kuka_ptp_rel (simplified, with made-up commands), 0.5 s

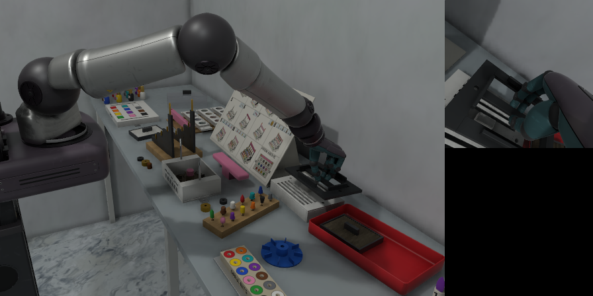R joints 46 73 50 78 89 -25 -135, 690 -148 90, 0 0 -100, 100 -7 0, 9, tips 15 35 124, 23 59 125, 6 59 126, -10 43 56, -22 42 51. Torso joints 749. Base. Camera -23 -860 599, 45 80 -40, 87 -49 1

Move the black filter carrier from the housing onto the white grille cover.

PTP_REL {A1 -1.33, A2 2.32, A3 -2.34, A4 -1.19, A5 -4.04, A6 1.87, A7 4.20}
GRIP(0.0)
